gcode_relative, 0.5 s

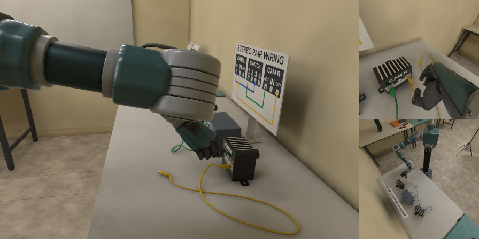R 569 -295 94, 47 -5 -88, -17 -99 -3, 13, tips 17 27 106, 17 67 108, 6 43 74, -10 40 65, -21 39 59. Base. Camera 9 -636 463, 71 59 -37, 64 -77 0

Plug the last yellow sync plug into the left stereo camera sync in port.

G91 G1 X-13.0 Y14.6 Z1.1 A-0.9 B0.4 C20.6 S12.4
